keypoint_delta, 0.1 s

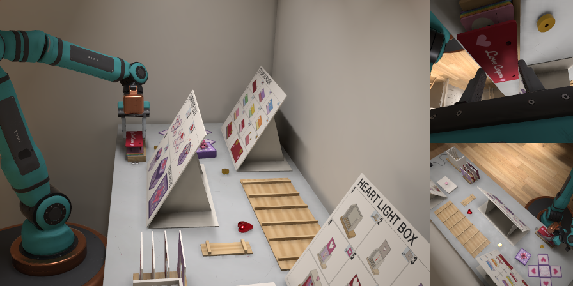R -262 661 1771, 8 83 -55, 99 0 14, 57. Base. Camera 727, 1 36 93, 100 -3 0

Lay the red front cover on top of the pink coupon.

R501504500513501502489500499 B500500500
